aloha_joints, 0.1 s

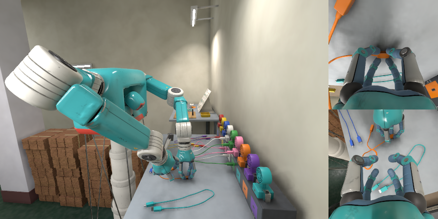R joints 70 84 -108 120 135 -20 64, 340 -258 117, 9 67 -74, 49 -67 -55, 34, tips 0 -24 123, 24 0 123, 0 24 123, -24 0 123. L joints 77 -7 -95 56 81 -59 -36, 394 -131 14, 5 -13 -99, 45 89 -9, 21, tips 0 18 123, 18 0 123, 0 -17 123, -17 0 123. Torso joints 517. Base. Camera 466 -827 465, -22 96 -19, 97 22 -5
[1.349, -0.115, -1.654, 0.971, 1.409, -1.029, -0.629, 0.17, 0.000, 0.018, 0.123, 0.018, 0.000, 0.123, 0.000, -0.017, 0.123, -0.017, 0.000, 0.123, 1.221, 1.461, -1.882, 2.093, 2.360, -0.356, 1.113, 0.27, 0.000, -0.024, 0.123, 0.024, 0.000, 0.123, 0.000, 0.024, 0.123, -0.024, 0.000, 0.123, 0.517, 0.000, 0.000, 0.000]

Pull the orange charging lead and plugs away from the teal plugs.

[1.357, -0.088, -1.646, 1.016, 1.413, -1.038, -0.615, 0.02, 0.000, -0.001, 0.112, -0.008, 0.000, 0.106, 0.000, 0.010, 0.105, 0.010, 0.000, 0.106, 1.222, 1.461, -1.883, 2.093, 2.360, -0.356, 1.115, 0.28, 0.000, -0.024, 0.123, 0.025, 0.000, 0.123, 0.000, 0.025, 0.123, -0.025, 0.000, 0.123, 0.517, 0.000, 0.000, 0.000]
